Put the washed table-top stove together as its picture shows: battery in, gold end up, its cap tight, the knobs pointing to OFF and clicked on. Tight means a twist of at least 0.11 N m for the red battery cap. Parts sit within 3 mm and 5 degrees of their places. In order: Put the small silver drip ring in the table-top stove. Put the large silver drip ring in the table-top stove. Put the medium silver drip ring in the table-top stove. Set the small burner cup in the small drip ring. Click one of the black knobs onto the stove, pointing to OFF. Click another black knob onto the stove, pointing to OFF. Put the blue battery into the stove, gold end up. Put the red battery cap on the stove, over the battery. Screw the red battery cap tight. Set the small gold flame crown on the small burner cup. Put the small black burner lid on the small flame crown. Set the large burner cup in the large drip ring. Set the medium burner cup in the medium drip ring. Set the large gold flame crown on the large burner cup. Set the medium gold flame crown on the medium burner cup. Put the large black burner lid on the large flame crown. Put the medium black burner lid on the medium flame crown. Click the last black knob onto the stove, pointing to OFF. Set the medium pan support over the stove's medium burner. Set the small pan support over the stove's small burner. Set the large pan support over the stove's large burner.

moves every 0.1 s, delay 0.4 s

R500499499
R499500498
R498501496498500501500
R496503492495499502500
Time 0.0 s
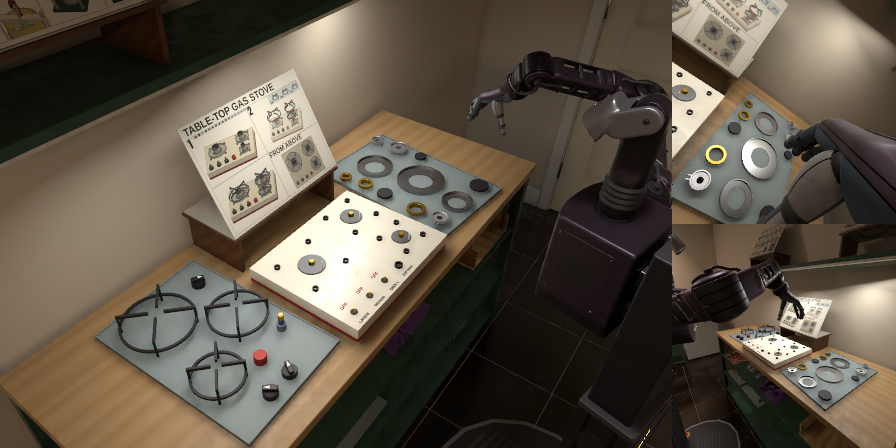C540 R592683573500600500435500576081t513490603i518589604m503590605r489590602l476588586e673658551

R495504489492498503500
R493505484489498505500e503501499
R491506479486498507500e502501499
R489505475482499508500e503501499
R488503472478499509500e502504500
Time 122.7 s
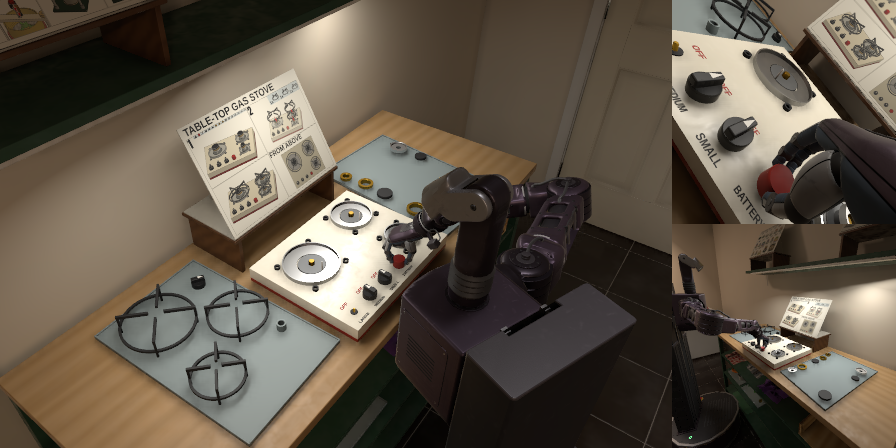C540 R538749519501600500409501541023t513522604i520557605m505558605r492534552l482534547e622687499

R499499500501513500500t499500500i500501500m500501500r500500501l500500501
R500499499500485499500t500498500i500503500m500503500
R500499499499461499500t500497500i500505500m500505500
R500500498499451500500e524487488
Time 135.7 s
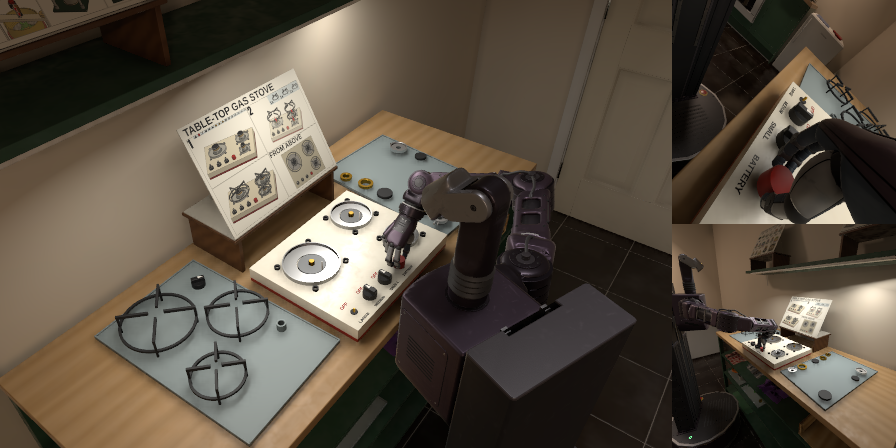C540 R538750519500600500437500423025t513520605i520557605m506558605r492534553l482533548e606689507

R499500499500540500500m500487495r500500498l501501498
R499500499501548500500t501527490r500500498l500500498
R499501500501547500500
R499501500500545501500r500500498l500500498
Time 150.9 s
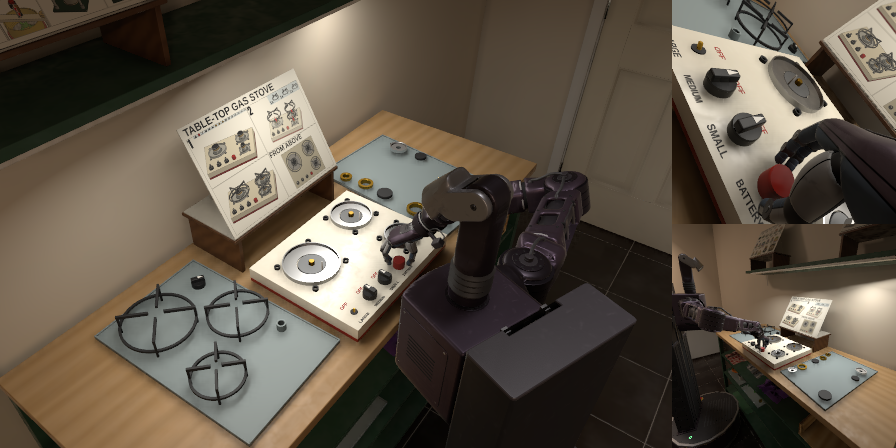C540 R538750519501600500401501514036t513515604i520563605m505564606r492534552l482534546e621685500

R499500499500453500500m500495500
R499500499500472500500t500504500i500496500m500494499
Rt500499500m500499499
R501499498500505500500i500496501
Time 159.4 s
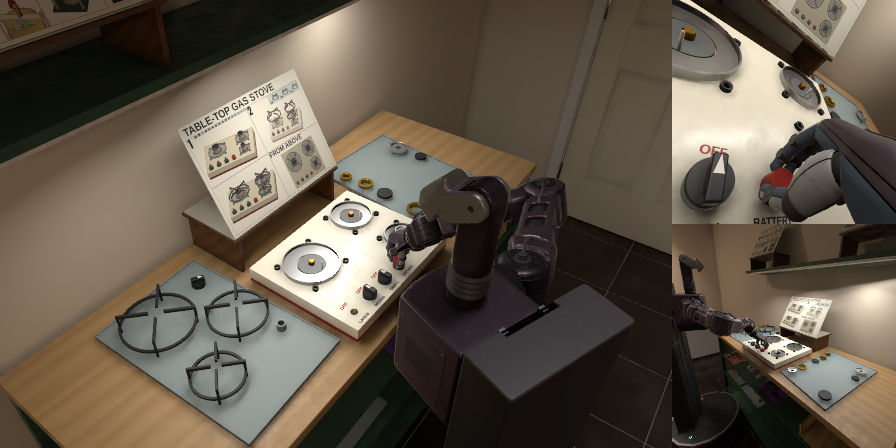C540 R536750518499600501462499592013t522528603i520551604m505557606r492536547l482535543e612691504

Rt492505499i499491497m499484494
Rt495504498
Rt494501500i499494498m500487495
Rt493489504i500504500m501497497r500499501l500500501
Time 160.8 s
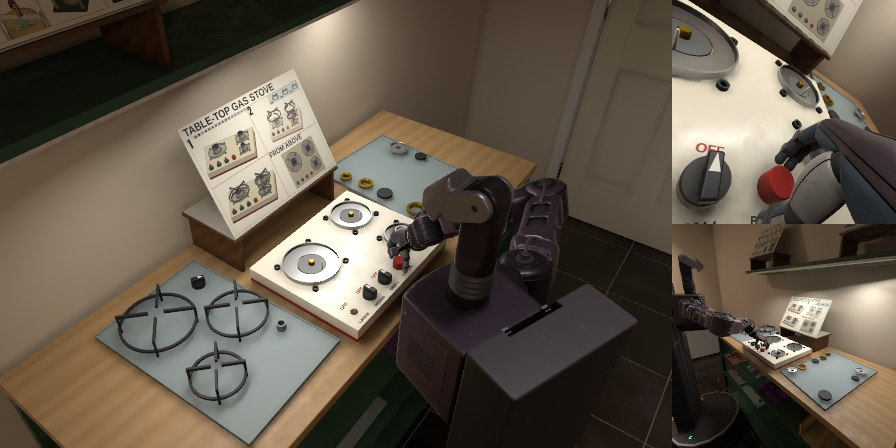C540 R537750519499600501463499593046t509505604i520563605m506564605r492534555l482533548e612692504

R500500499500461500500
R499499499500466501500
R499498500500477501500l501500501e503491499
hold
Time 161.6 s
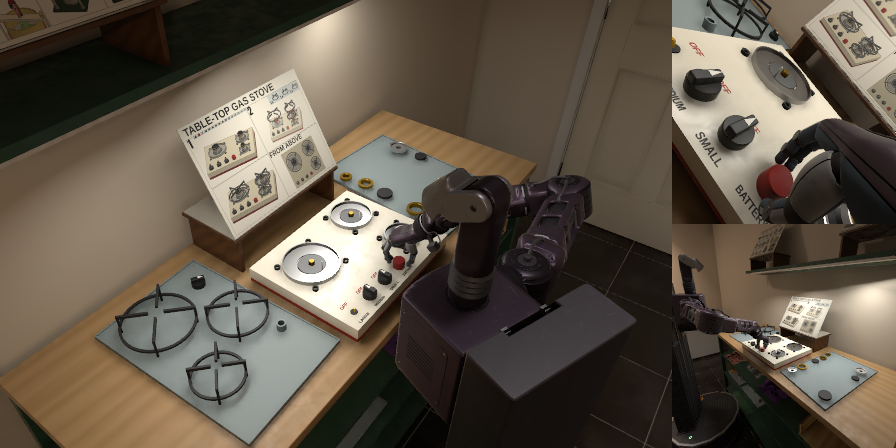C540 R538750519500600501406500534036t512515604i519564605m506563605r492534555l482533550e622686499

hold
Rm500495500
Rt500504500i500495500m500495500
Rt500499500m499500500
Rt500501500i500499500m500499500
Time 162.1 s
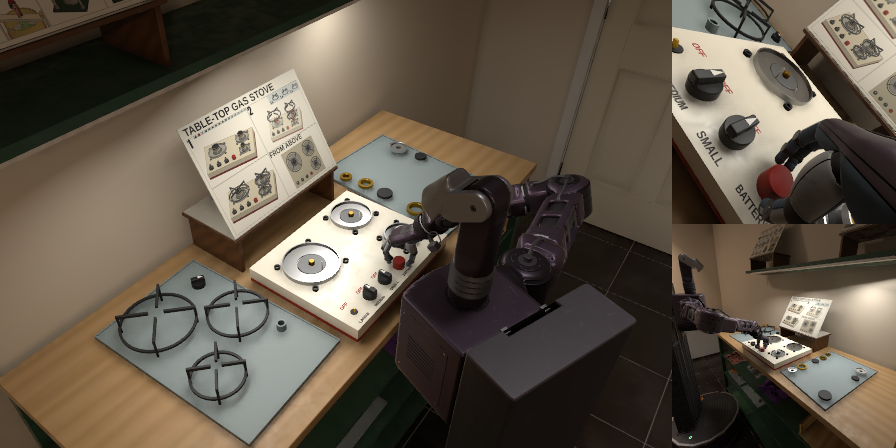C540 R538750519500600501406500534034t513516604i519563605m506563605r492534555l482533550e622686499

Rt501511498i500496499m500495498r500500499l500500499
Rt502521494i499492497m500490496r500500497l500500498
Rt502522493i499490497m499489496
Rt502521493i499489497m499488496l500500498
Rt501516495i499491498m500490497r500500498l500500498
Rr500500498
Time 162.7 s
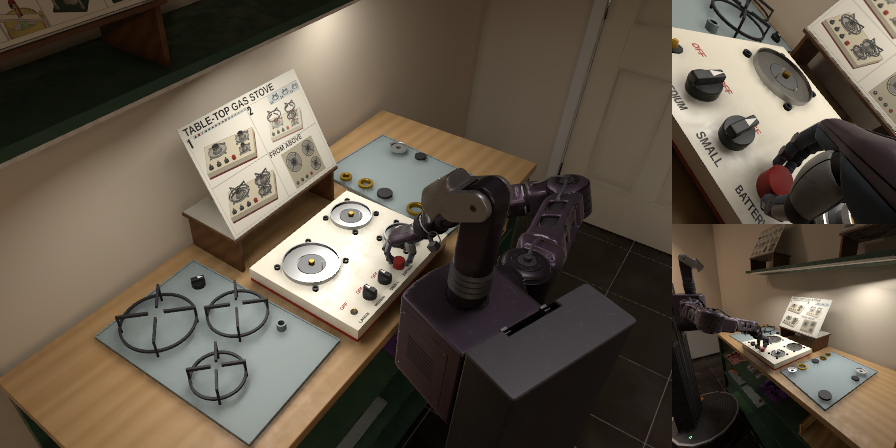C540 R538750519500600501406500534026t513520604i520558605m505559605r492534555l482533549e622686499

Rr500500498l501500498
Rr500500498
hold
R499499499t500517495r500500498l500500498
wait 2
R499499499500506500500
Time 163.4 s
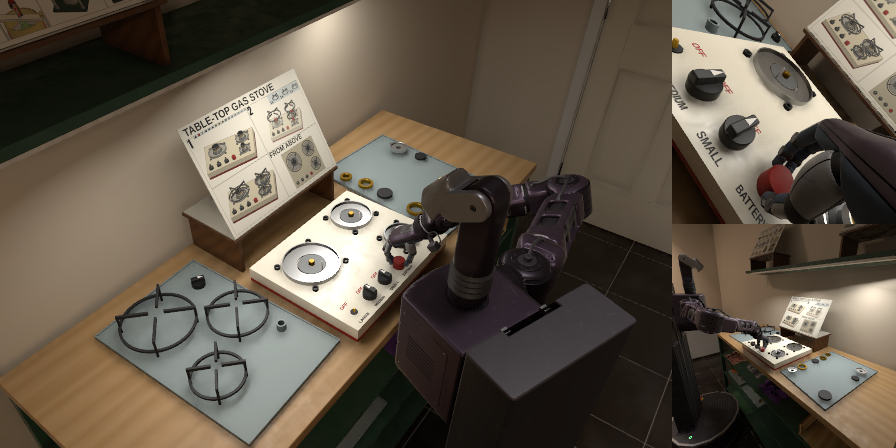C540 R538750519500600501406500534024t513521604i520557605m506558605r492534550l483533545e622686499

R499499499500512500500r499501499l500501499
R499499499500513500500
R499499499500513500500
R499499500500514500500
R499499500500514500500t505520494i498492498m499489496r500501499l500501500
R500499500501514500500t507522493i498491497m499487495
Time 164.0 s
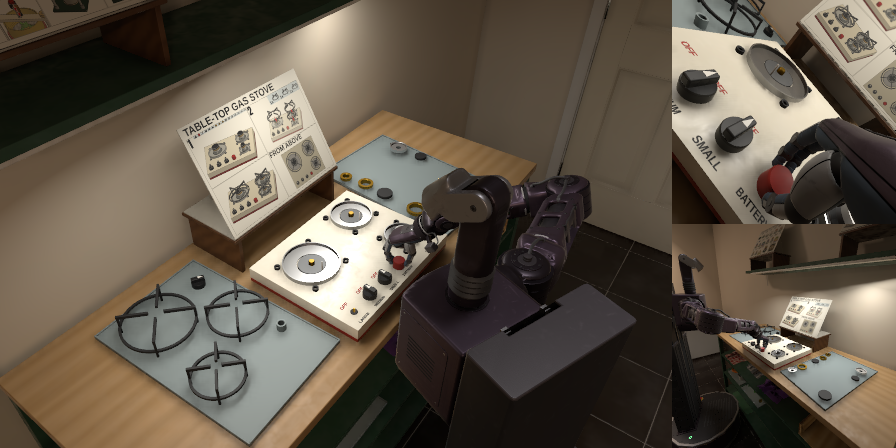C540 R537750518500600500409500542024t512521604i520557605m506558605r492534548l482533544e622687499

R500499500501514500500t509525492i498490497m498486495
R500500500500497500500r500501500
Rt511525491i498491497m498486494
Rt512526491
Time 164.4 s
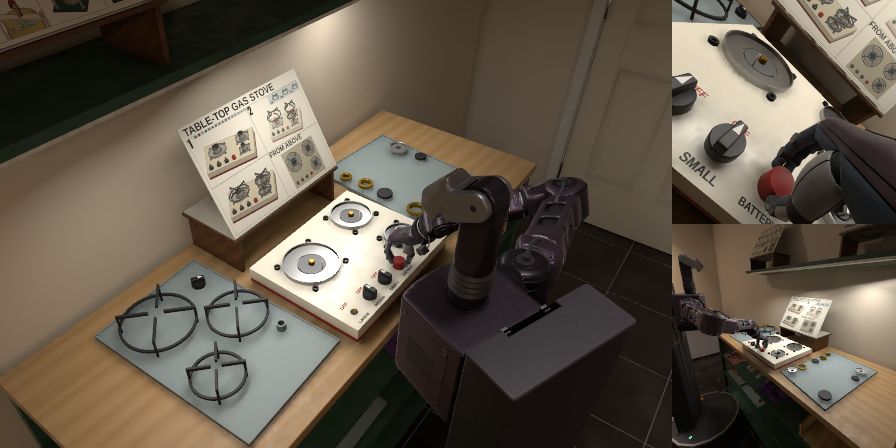C540 R537750518500600500419500559023t508521604i520555605m506558605r491535548l482534543e621688500

hold
hold
Rt508518495i499493498m499490497
Rt502505499i500498499m500497499
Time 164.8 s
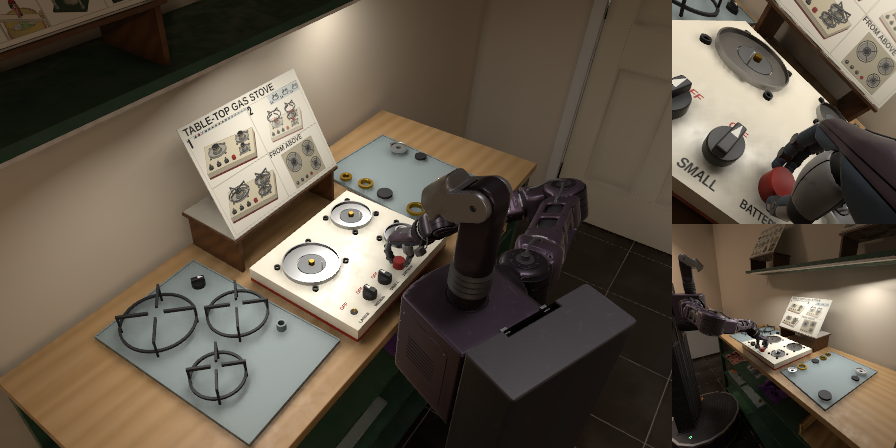C540 R537750518499600501421499561023t508521604i520555605m505558605r492536547l482535543e621689499

Rt500499500i500501500m500501500
Rt500497500i500503500m500503500
Rt501494500i499505500m500505500
Rt503493500i499509500m500507499r500499504l500500502
Rt504495500m500504499r500499503l500498504
Rt503498500i500504500m500501500r500498506l500499503
R499497498r500499504l501498504
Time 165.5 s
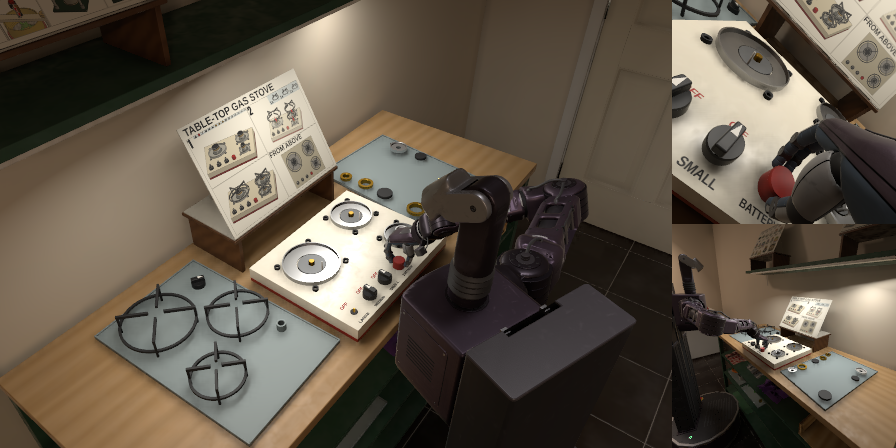C540 R537750518500600501421499561027t508519604i520557605m506560605r492536547l482535543e621689499

R499489498r500499504l501499503
R499480499t501495500i500505500m500505500
R499477499
R499478499r500500501l500500501
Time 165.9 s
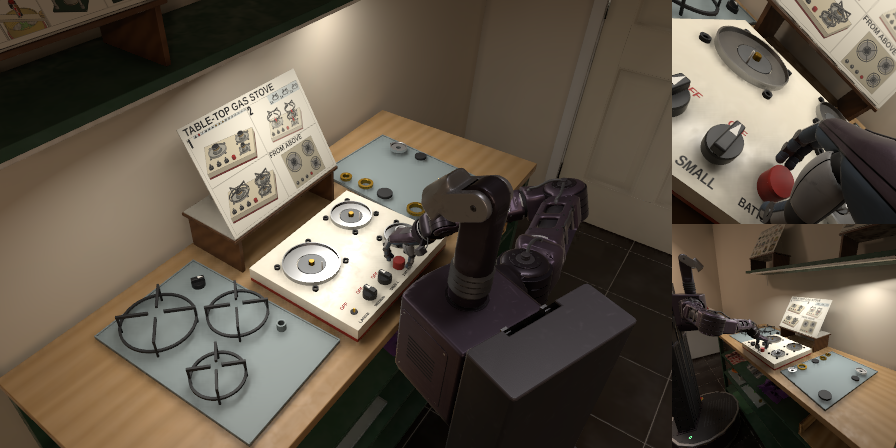C540 R537751519500600501421499561039t511513604i519565605m506565605r492535551l482534546e621689499

R500488499
R500496499
hold
hold
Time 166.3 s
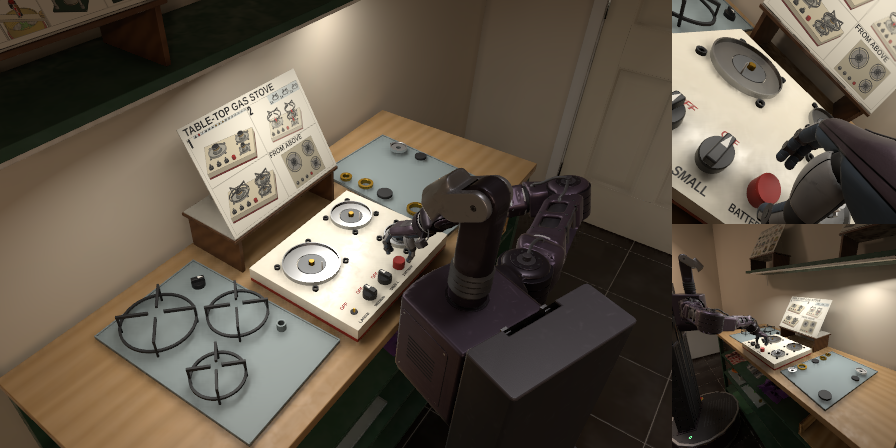C540 R537743518499600501421499561045t512510604i520568605m506568605r492534555l482533549e622686499

B500499501
B502492505
B506481512
B509468519
B512459525
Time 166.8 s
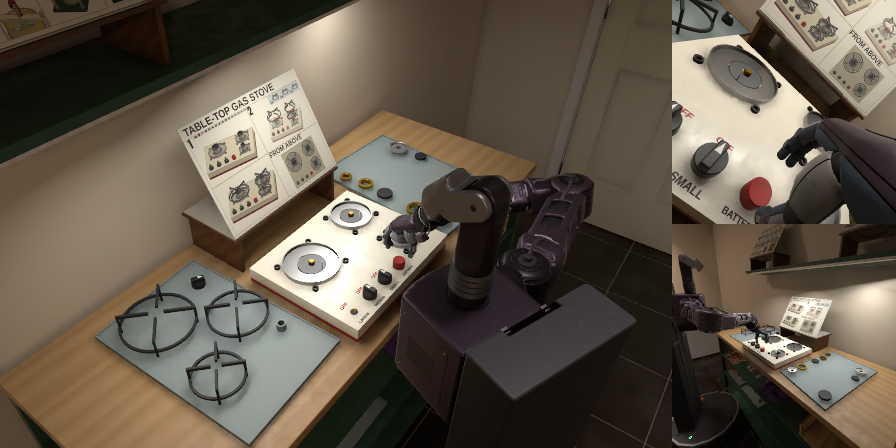C540 R537740518500600501421499561049t513509604i519570605m506570605r492534555l482533550e623685499

B514452530
B515450532
B515451531
B513456528
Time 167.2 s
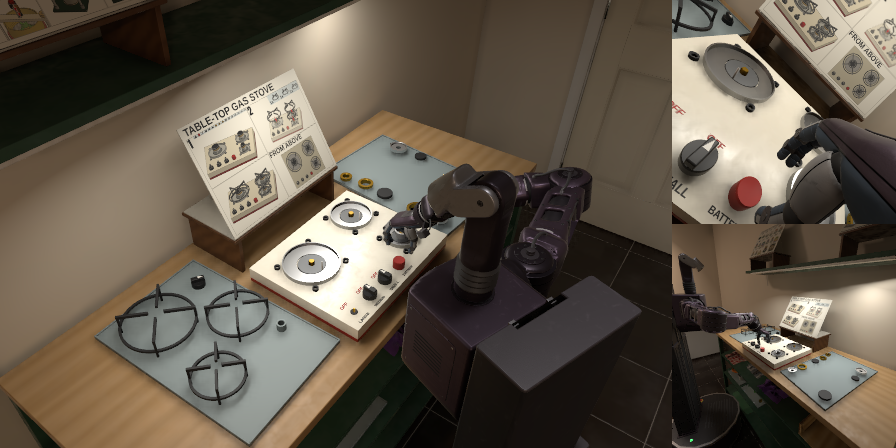C540 R538740523500600501419499559049t513509604i519570605m506570605r492534555l482533550e625685507

B511463524
B508473517
B504485509
B501493504
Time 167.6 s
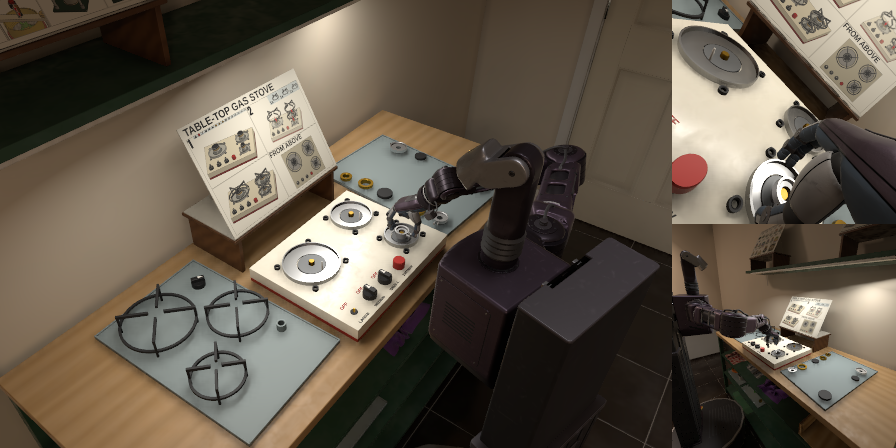C540 R541740539499600500414499551049t513509604i519570605m506570605r492534556l482533550e628685530

B501489507
B502477514
B504464522
B505455527
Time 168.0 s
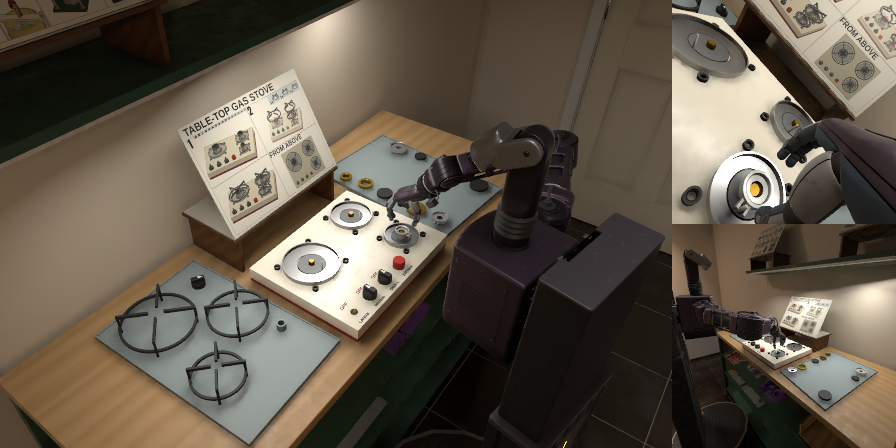C540 R542741548499600500411499546049t513509604i519570605m506570605r492534556l482533550e629685544

B506450530
B506450531
B506452530
B505457527
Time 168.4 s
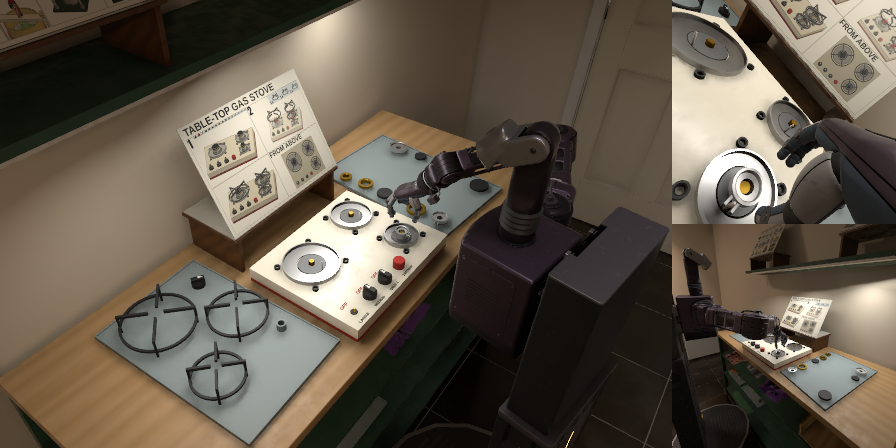C540 R543740552500600501409499542049t513509604i519570605m506570605r492534556l482533550e631685553

B504465522
B502475515
B501487507
B500493504
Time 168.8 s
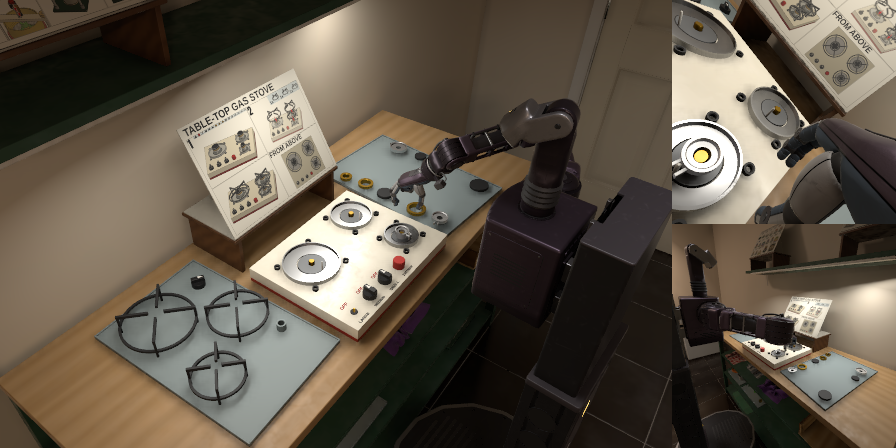C540 R546740566499600500406499534049t513509604i519570605m506570605r492534556l482533550e633685574

B499487508
B498474515
B497462522
B497455526
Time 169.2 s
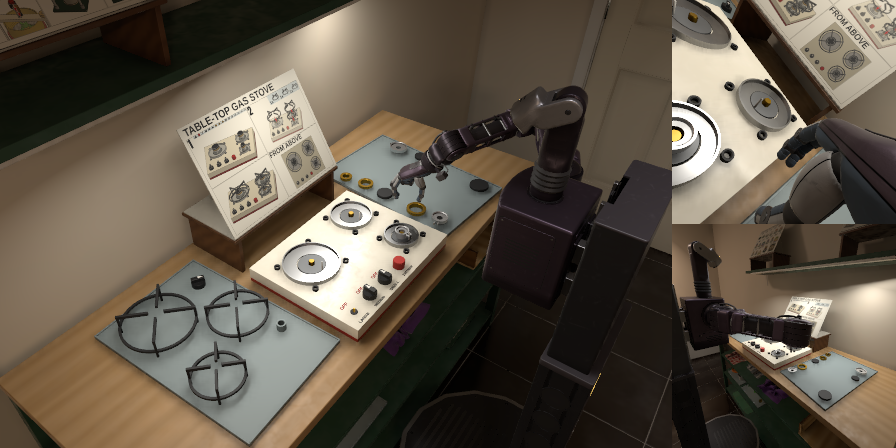C540 R547740573499600500404499529049t513509604i519570605m506570605r492534556l482533550e633685585

B497450529
B497448530
B497451528
B497457524
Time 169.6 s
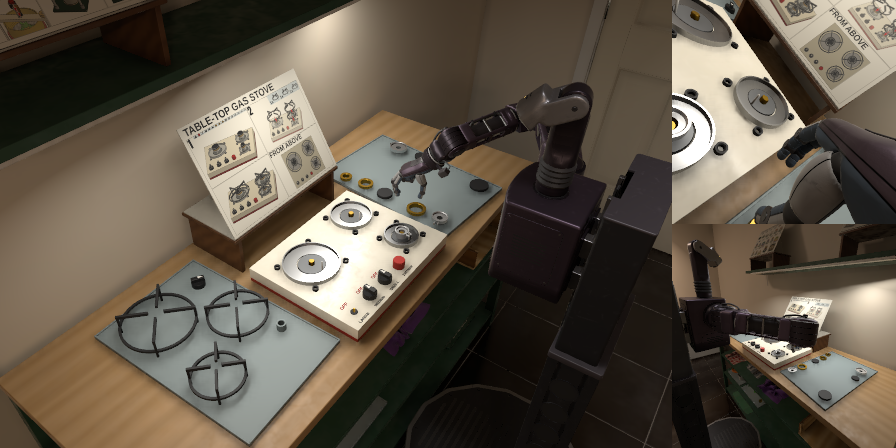C540 R549740577499600501403499525049t513509604i519570605m506570605r492534556l482533550e635685594

B498466520
B499477514
B499490506
hold
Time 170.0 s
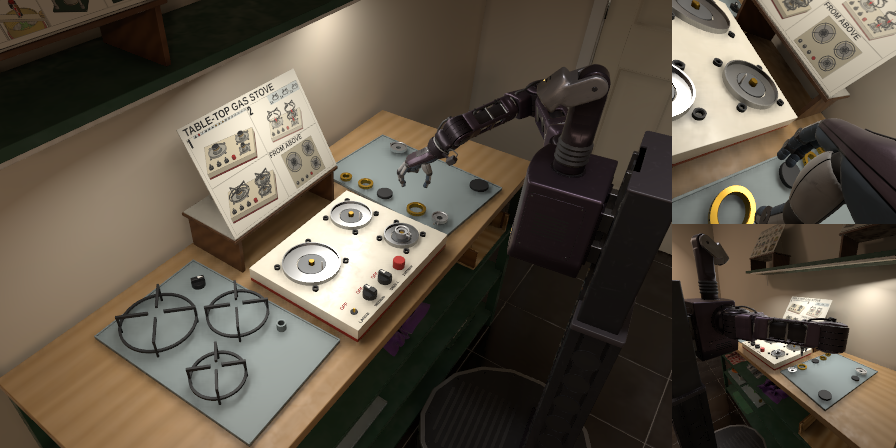C540 R554740590499600500401499516049t513509604i519570605m506570605r492534556l482533550e638685613

R499499497
hold
hold
hold
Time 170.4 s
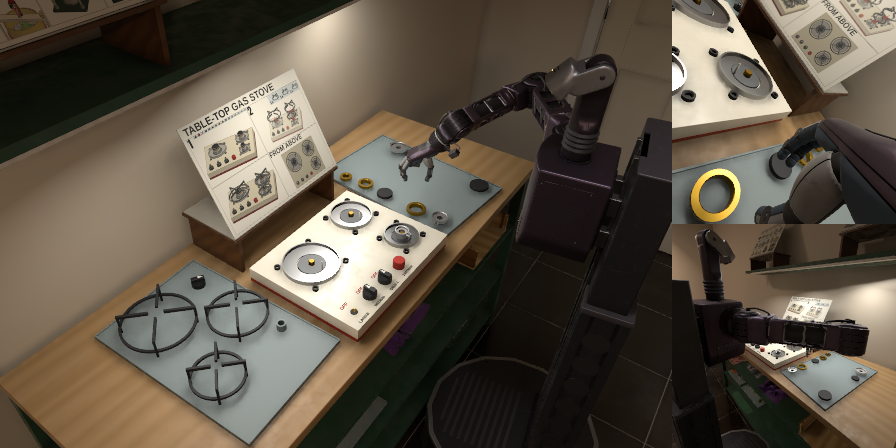C540 R555740596499600500401499512049t513509604i519570605m506570605r492534556l482533550e638685623

hold
hold
R495501502500501500500
R488503507500502500500
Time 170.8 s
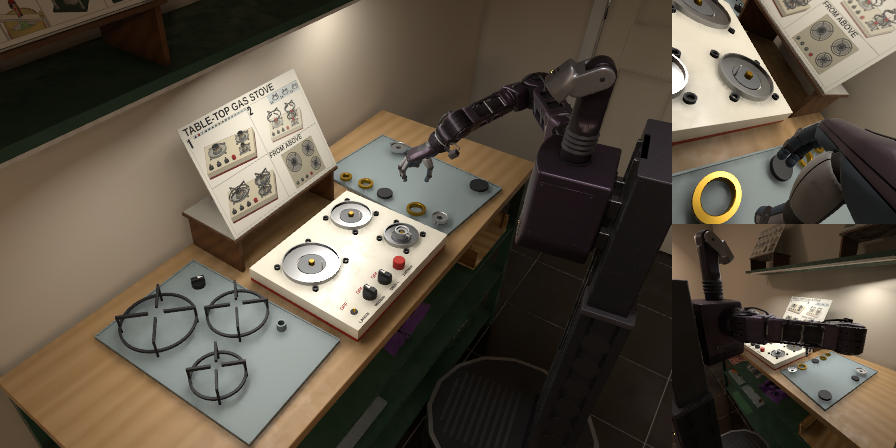C540 R555740595499600500401499512049t513509604i519570605m506570605r492534556l482533550e638685622

R478506515500504500500
R469508522500506500500
R461509526500508500500
R457511529501509500500
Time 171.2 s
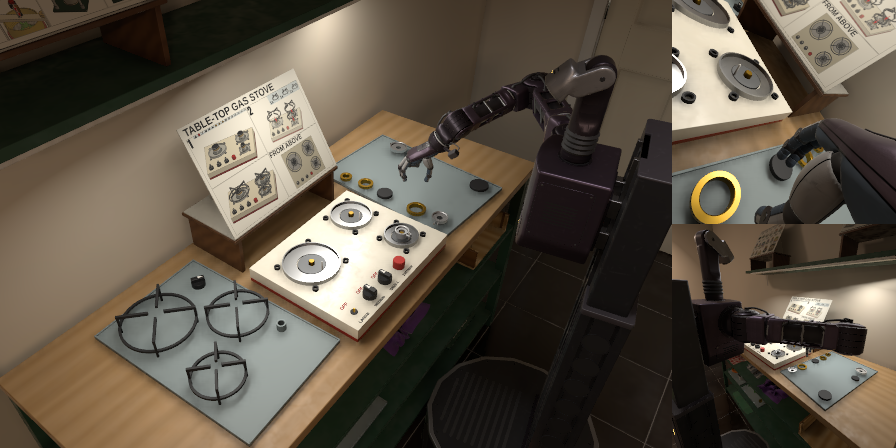C540 R554740596499600500401499513049t513509604i519570605m506570605r492534556l482533550e637685622

R455512530501509500500e462505493
R455511530501509501500e459505490
R455511531501509501500e459506487
R457511530501509500500e458508483
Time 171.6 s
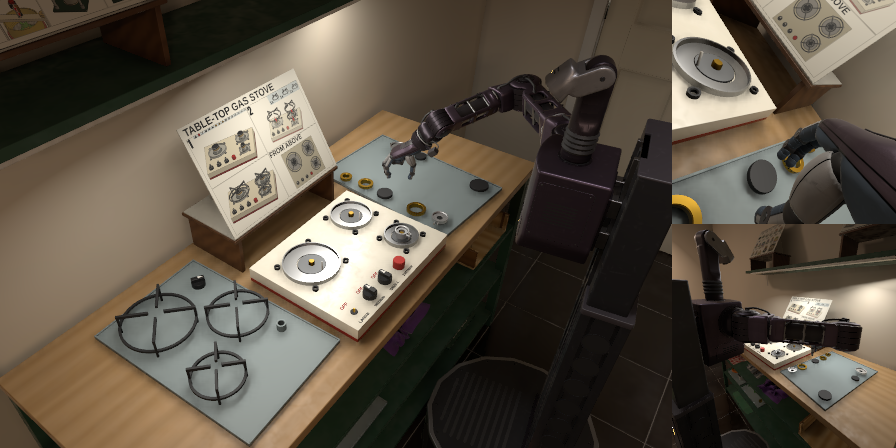C540 R541744605500600499402500521049t513509604i519570605m506570605r492534556l482533550e627687622

R460510528501509500500e458510479
R465509524501508501500e461511477
R476507517501505501500
R485504510501503501500
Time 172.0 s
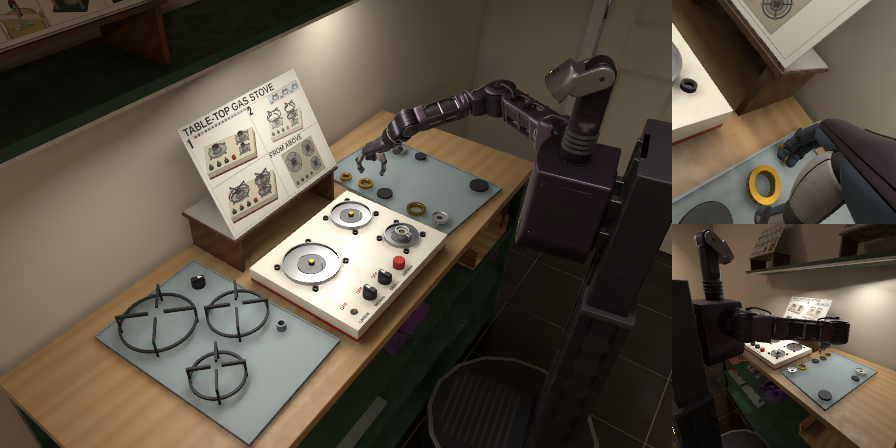C540 R521749618500600500406500534049t513509604i519570605m506570605r492534556l482533550e609689617

R493501505
hold
hold
hold
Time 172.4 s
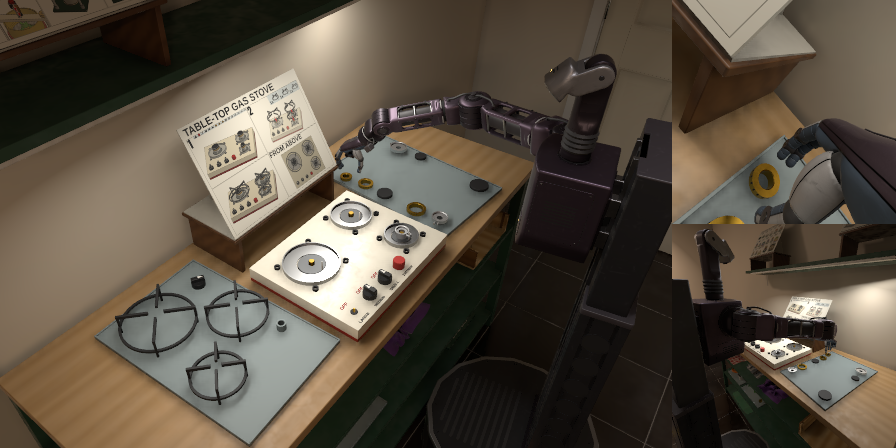C540 R507754628501600499410501544049t513509604i519570605m506570605r492534556l482533550e592694608

hold
R500505498
R500511497
R500514498
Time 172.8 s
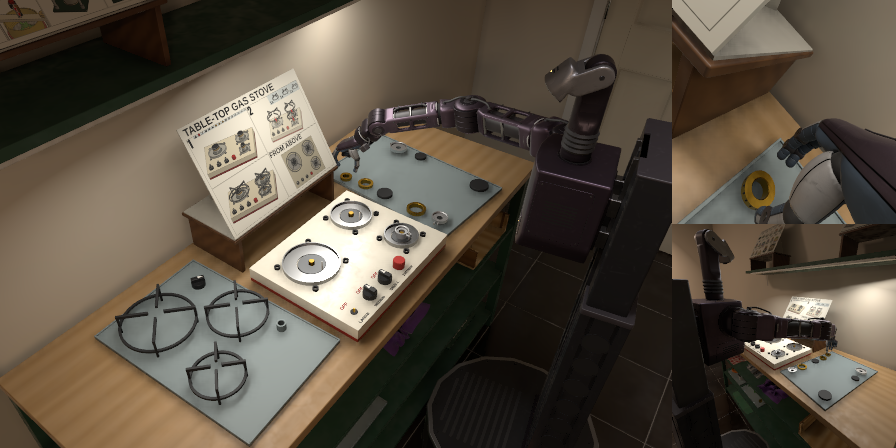C540 R505754630500600500411500545049t513509604i519570605m506570605r492534556l482533550e590695606

R501514498t500506500i500495500m500495500
R501511498
R500506499501500500500i500495500m500495500
Rt500504500i500496500m500495500
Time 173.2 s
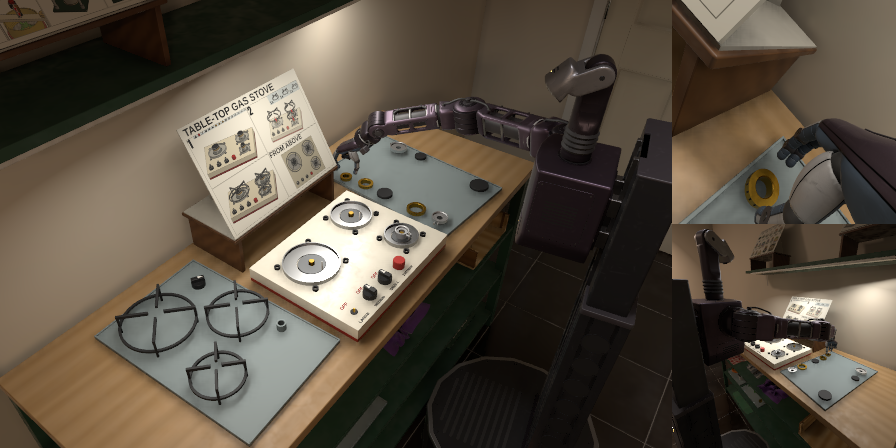C540 R505757630500600500411500545049t513509604i519570605m506570605r492534556l482533550e589696605

R501501499t500504500i500496500m500495500
Ri500496500m500495500
Rt500503500i500496500m500498500
Rt500501500i501500500
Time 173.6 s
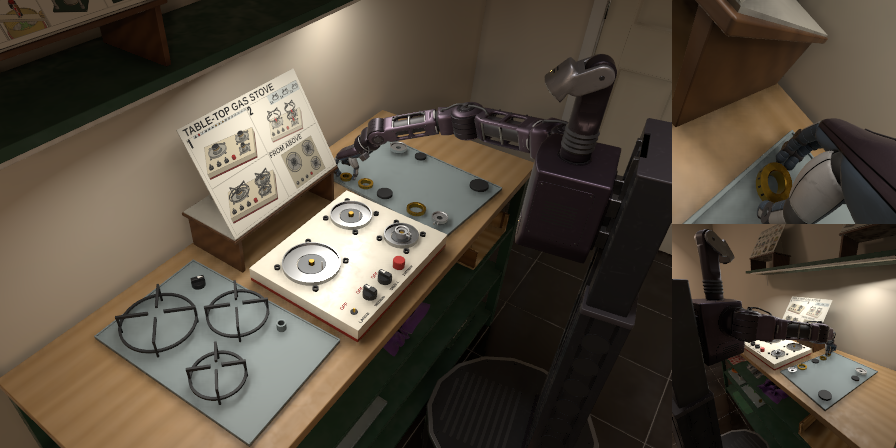C540 R504762630500600500411500545039t513514604i519565605m506565605r492534556l482533550e588699604

Rt500507499i500498500m499497499r500500499l500500499
Rt501513498i500496499m499494498r500500497l501500498
Rt501515497i499494499m499493498
R501498499t501515497i499493499m500492498l501500498
R502489498m500491498r500500498l500500498
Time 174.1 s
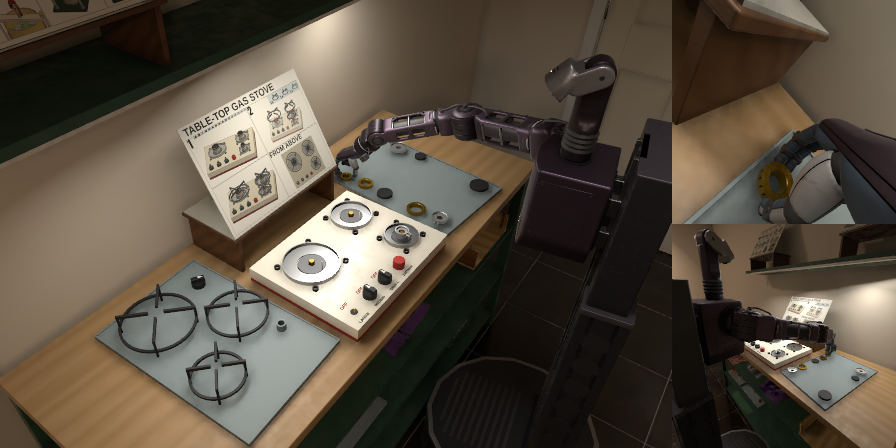C540 R505762630500600501411500545034t513515604i520561605m506562605r492534556l482533550e588699604

R505479496500499500500r500500498
R515476488500496500500r500500498l500500498
R526479480500494500500e533481524
R535484471500492500500r500500498l501501498e539483524
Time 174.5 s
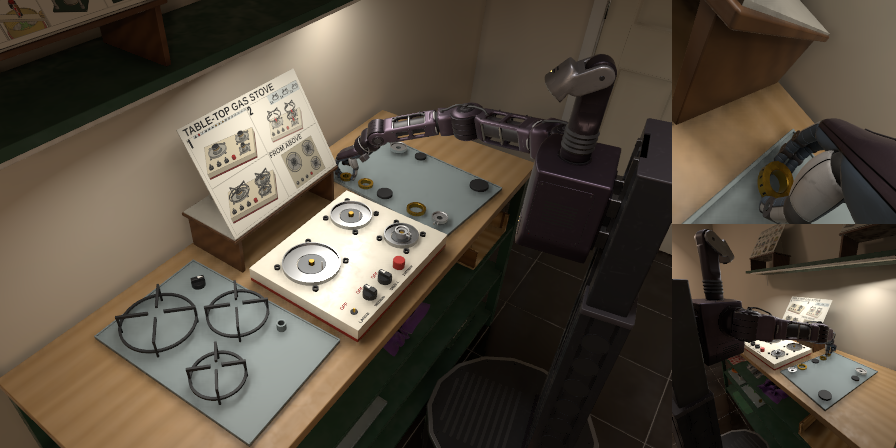C540 R505762630500600500411500545031t513517604i520561605m505561605r492533553l483533548e589699604

R540488464499490500500e541488521
R540489460499488500500
R538490457499488499500t500515497r500501498l500501499
R533490454499488499500
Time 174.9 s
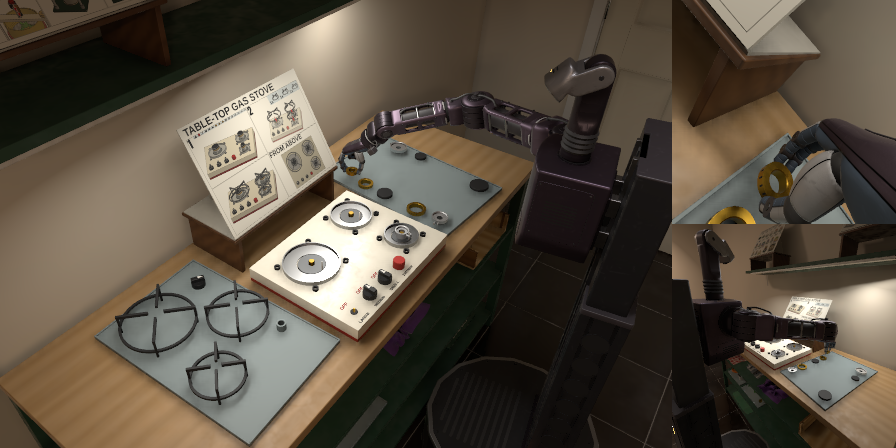C540 R511753625500600501409499540031t513517604i520561605m505561606r492533551l482533546e598692612

R529490452500488499500
R525490450500487499500
R521489447499487499500r500501499l499501499e503495501
R516490446499488500500e494494499
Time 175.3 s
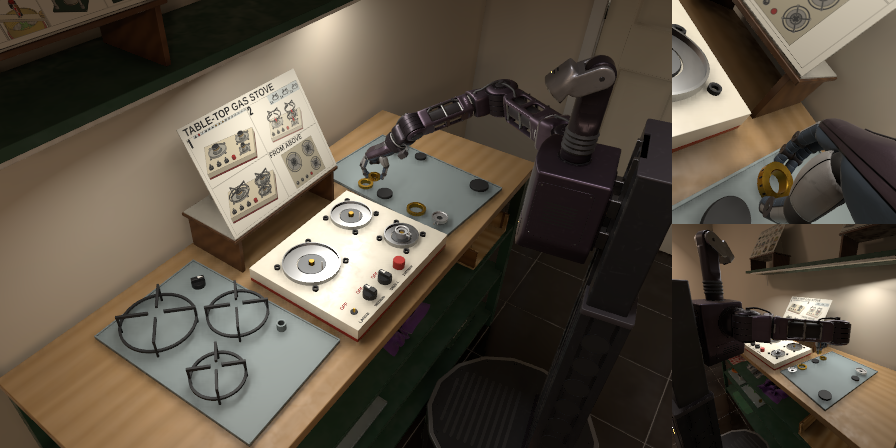C540 R528749609499600501403499525031t513517604i520561605m505561606r492534549l483534544e615689619

R511490444499488500500
R506491443500487499500
R503491443500488499500r499501499
R499493444499489499500
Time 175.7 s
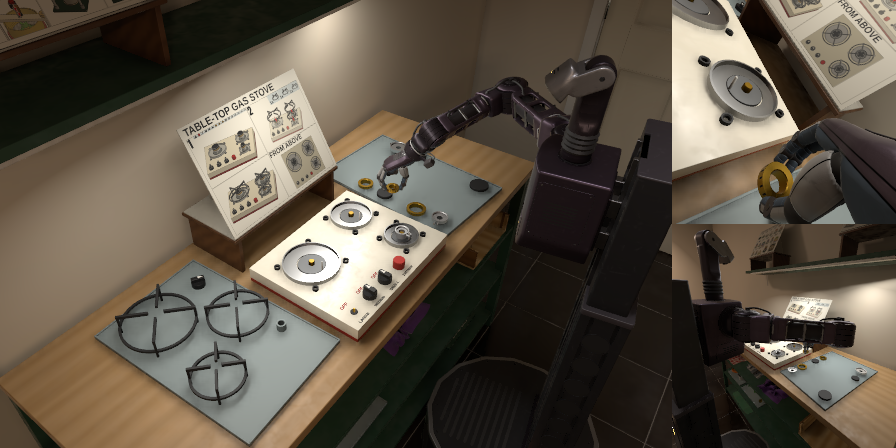C540 R539744588500600501400500507031t513517604i520561605m505561606r492534548l482535543e620687621

R496497447499490500500e463500485
R496502461500492500500
R497506478500496500500
R499505490
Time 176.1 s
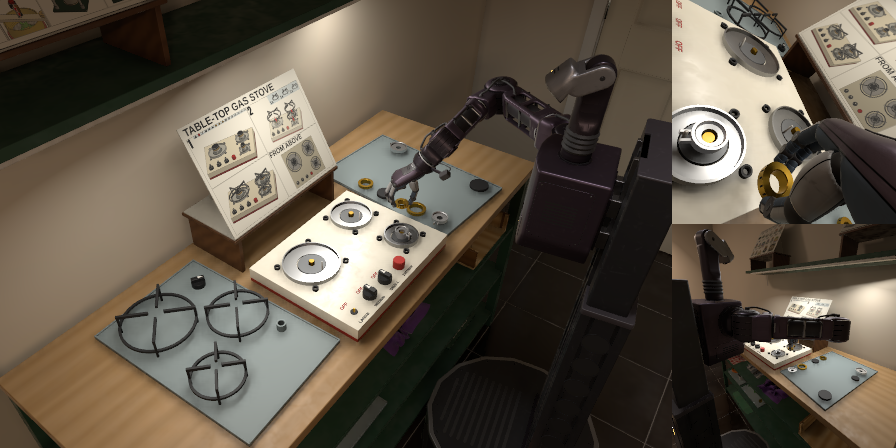C540 R543740564500600501401500489031t513517604i520561605m505561606r492535547l481535543e610687618

R500501497500499500500
hold
hold
hold
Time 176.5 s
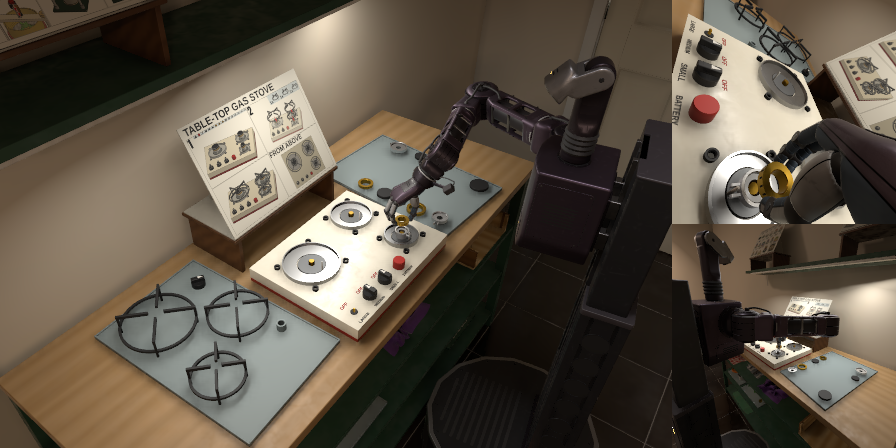C540 R541741548500600501402500478031t513517604i520561605m505561606r491536547l481535543e597688612

R501502499
R502504498
R501505498
R500505498
R500505499
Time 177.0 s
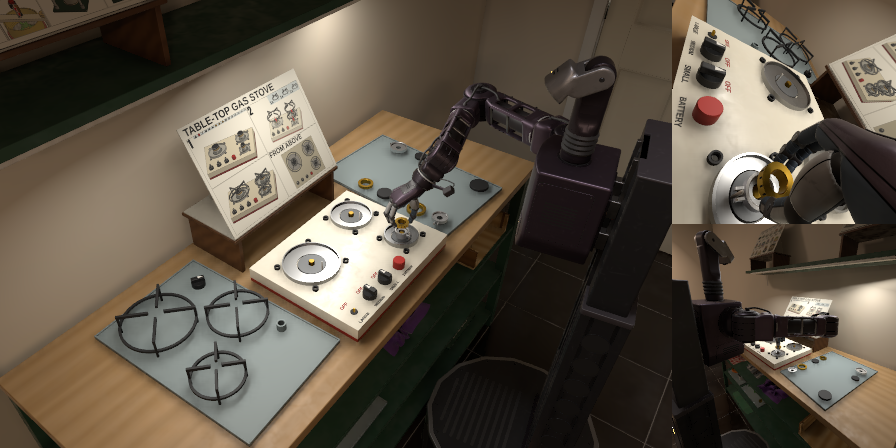C540 R541742547500600501403500477031t513517604i520561605m505561606r491536547l481535543e596688611

R501505499
R501505499
R500505499
R500505499
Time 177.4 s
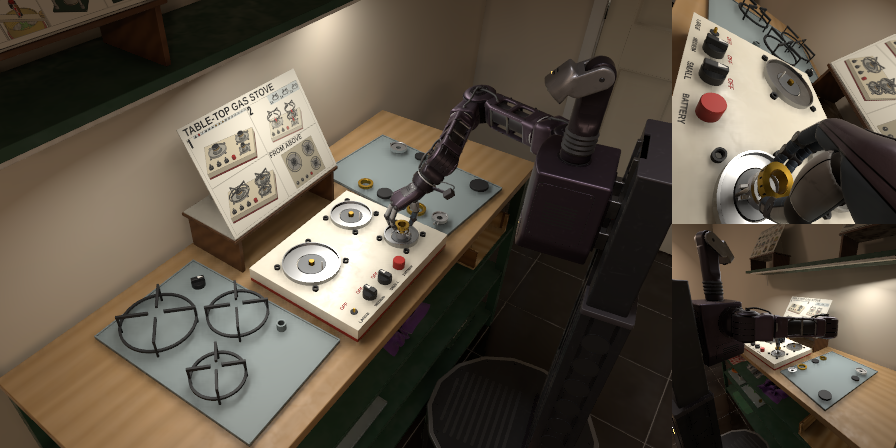C540 R541744547500600501403500477031t513517604i520561605m505561606r491536547l481535543e596690611

hold
R500499499
hold
R500500499
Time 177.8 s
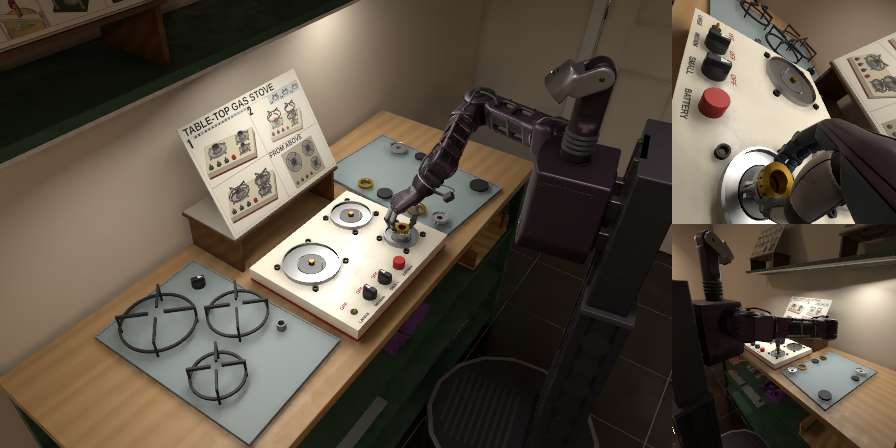C540 R541746547500600500403500477031t513517604i520561605m505561606r491536547l481535543e597692611

hold
hold
hold
Rt500513498m501493498
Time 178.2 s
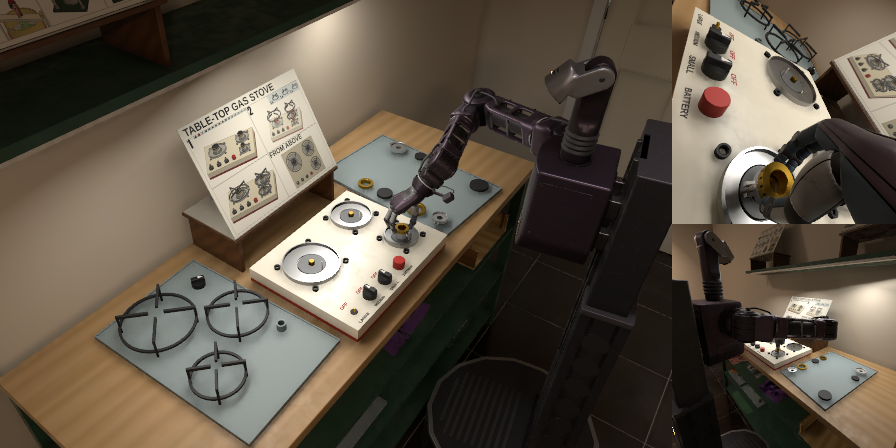C540 R541746547500600501403500477031t512517604i520560605m505561606r491536547l481535543e596692611

Rt500505499i500498499m500497499
Rt500499500i500501500m500501500
Rt500497500i500503500m499503500
Rt500496500i500505500m500505500
Rt500494500i500507500m500507500r500499503l501499503
Rt500496500i500505500m500505500l500499503
Rr500498506
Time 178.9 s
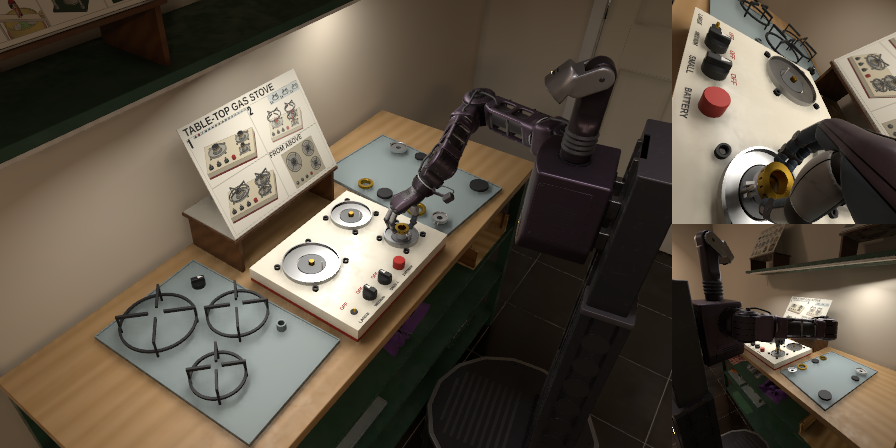C540 R541746547500600501403500477034t512516604i520561605m505562606r491536547l481535543e597692611

Rr500499503l501499504
R500493499l501499503
R500485500t500498500i500502500m500502500r500500502
R502482507500501500500l500500501
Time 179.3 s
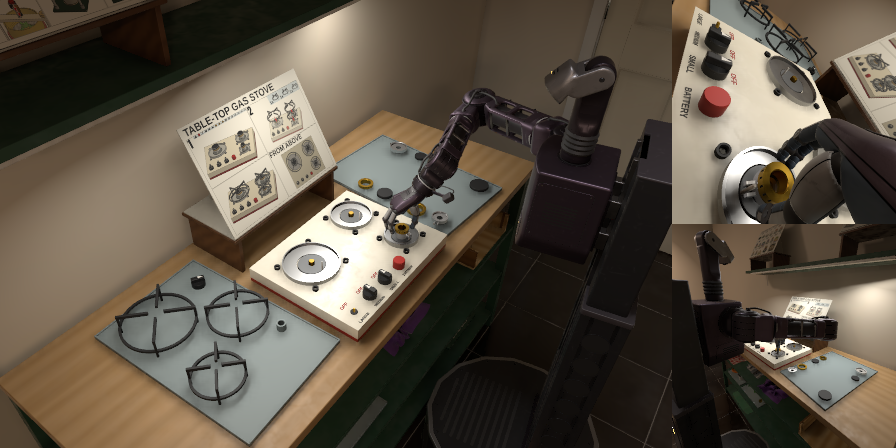C540 R541747547500600501403500477045t512510604i520568605m505568606r491535549l481534545e597692611

R505482517500502500500l500500501
R508489532500503500500r500500502l500500501
R511498545500504500500
R513504551500504500500
